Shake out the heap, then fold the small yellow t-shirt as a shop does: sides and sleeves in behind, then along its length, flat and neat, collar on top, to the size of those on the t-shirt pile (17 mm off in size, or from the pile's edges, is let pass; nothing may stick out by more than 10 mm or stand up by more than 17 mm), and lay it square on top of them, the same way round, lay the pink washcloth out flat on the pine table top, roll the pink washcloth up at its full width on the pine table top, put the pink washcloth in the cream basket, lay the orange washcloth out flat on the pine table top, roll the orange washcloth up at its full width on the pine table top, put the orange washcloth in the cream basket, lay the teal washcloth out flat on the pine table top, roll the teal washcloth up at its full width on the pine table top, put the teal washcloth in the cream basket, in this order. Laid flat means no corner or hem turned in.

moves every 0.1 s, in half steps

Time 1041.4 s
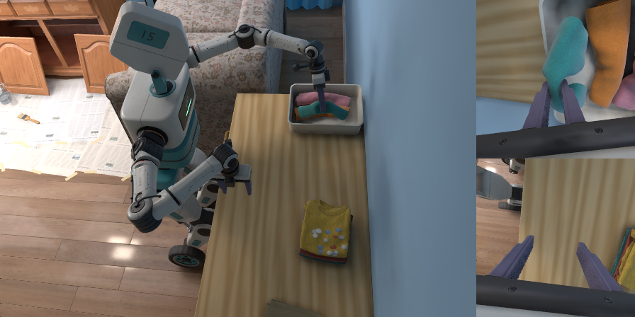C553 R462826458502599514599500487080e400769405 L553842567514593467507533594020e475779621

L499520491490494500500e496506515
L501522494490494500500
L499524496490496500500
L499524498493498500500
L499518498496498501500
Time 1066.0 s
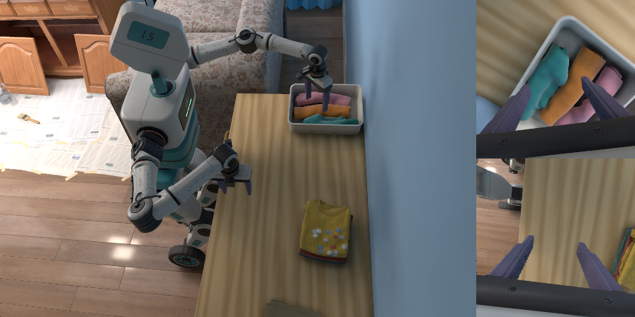C553 R462826458502599514599500487080e400769405 L546841574501600500438501579094e477774606

L507520493500464503500
L505522494498464501500
L507522495499462498500
L507522495500462497500
L508526494500464497500e501508492
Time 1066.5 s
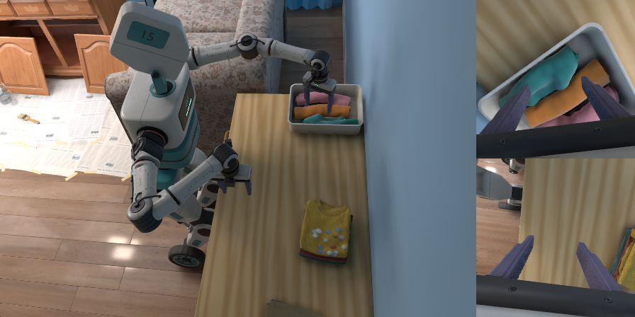C553 R462826458502599514599500487080e400769405 L548847573501600499414501552094e478778602

L507528493499464498500e500504490
L505526494499462498500e501508494
L505524497499466498500
L505524497500470497500
L504520495500476497500
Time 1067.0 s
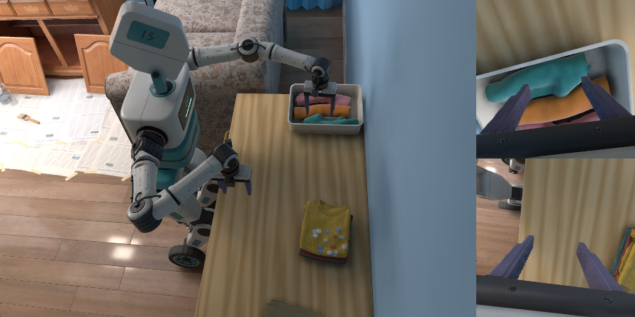C553 R462826458502599514599500487080e400769405 L549854571503600500402503521094e478780600

L502514496499484498500
hold
L501502502500498500500
hold
hold
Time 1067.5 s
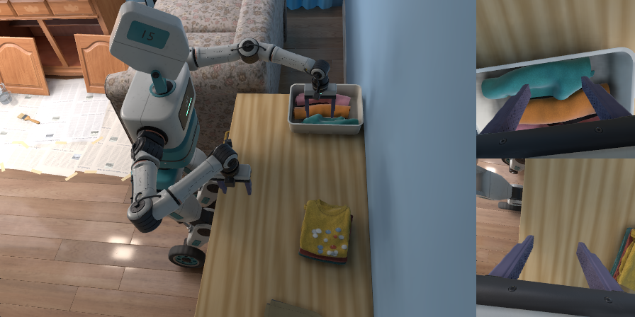C553 R462826458502599514599500487080e400769405 L550856571503600499401503513094e478781600

L499506498
L499510498
L500516500
L500520500
L500524500
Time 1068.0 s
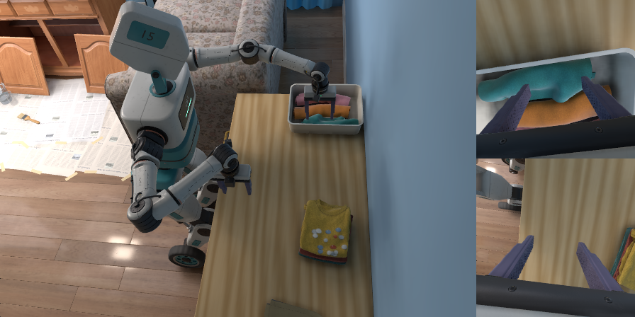C553 R462826458502599514599500487080e400769405 L550860571503600500401503513094e479783600

L500524500
L501526502
L501526502
L500524500
L500522500
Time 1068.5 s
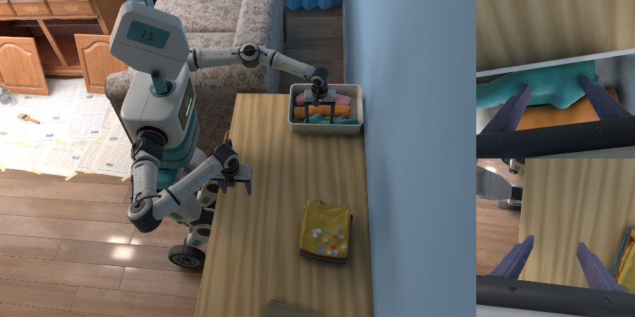C553 R462826458502599514599500487080e400769405 L550866571503600500401503514094e479787599

L500518500
L500512500
L499506498
hold
hold
